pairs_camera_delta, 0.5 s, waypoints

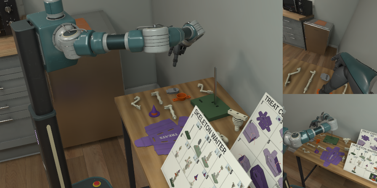R 148 -169 1952, -29 84 45, -14 -50 85, 72, tips 15 -12 123, 15 105 124, 6 43 75, -10 40 66, -21 39 60. Base. Camera 1903, -8 -85 -51

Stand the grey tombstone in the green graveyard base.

position x=+34 y=+57 z=+60 rotation rx=-1.3 ry=-12.0 rz=+1.4 grip=-28 thumb thumb_x=+0 thumb_y=+20 thumb_z=+2 index index_x=+0 index_y=-20 index_z=+2 middle middle_x=+0 middle_y=+1 middle_z=+0 ring ring_x=+0 ring_y=+0 ring_z=+0 little little_x=+0 little_y=+0 little_z=+0 | base forward=+0 left=+0 turn_left=+0.0
